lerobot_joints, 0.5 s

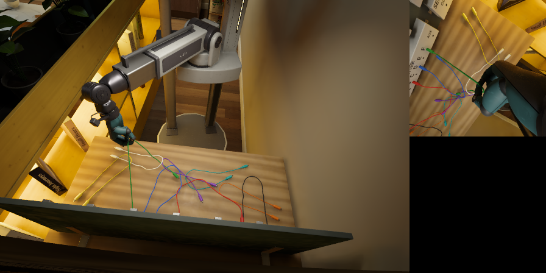R joints 43 93 108 21 -95 68, 551 -315 213, 35 77 -54, -11 -54 -84, 0, tips 17 42 103, 20 50 101, 7 33 70, -7 29 64, -17 31 57. Torso joints 705. Base. Camera 1011 -161 899, -57 15 -81, 12 99 9
{"j1.pos": 43.2, "j2.pos": 92.7, "j3.pos": 108.3, "j4.pos": 21.2, "j5.pos": -94.7, "j6.pos": 67.9, "grip.pos": 0, "thumb_x.pos": 17.0, "thumb_y.pos": 42.2, "thumb_z.pos": 102.7, "index_x.pos": 20.3, "index_y.pos": 50.4, "index_z.pos": 101.4, "middle_x.pos": 6.8, "middle_y.pos": 32.5, "middle_z.pos": 69.9, "ring_x.pos": -7.5, "ring_y.pos": 29.0, "ring_z.pos": 63.8, "little_x.pos": -17.0, "little_y.pos": 30.9, "little_z.pos": 56.7, "t1.pos": 704.9, "forward.pos": 0.0, "left.pos": 0.0, "turn_left.pos": 0.0}

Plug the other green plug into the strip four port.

{"j1.pos": 43.9, "j2.pos": 97.9, "j3.pos": 107.3, "j4.pos": 21.6, "j5.pos": -100.0, "j6.pos": 69.1, "grip.pos": 1, "thumb_x.pos": 20.3, "thumb_y.pos": 59.8, "thumb_z.pos": 89.3, "index_x.pos": 24.0, "index_y.pos": 35.4, "index_z.pos": 87.9, "middle_x.pos": 6.7, "middle_y.pos": 32.3, "middle_z.pos": 70.6, "ring_x.pos": -7.8, "ring_y.pos": 29.3, "ring_z.pos": 62.4, "little_x.pos": -16.5, "little_y.pos": 30.9, "little_z.pos": 57.5, "t1.pos": 705.3, "forward.pos": 0.2, "left.pos": 0.0, "turn_left.pos": 0.0}
